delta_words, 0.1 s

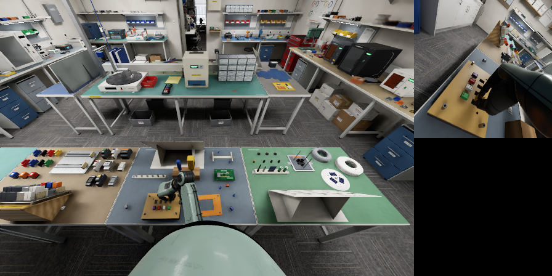R -233 852 330, -2 100 0, -100 -2 5, 1, tips 20 41 148, 22 70 149, 8 54 76, -14 52 67. Base. Head 0 45. Camera 933, 0 71 71, 100 0 0

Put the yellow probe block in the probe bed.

R right 3 down 9 ccw 1 close 1t502508498i501492497m500500500r500500500 B500500500 E500500
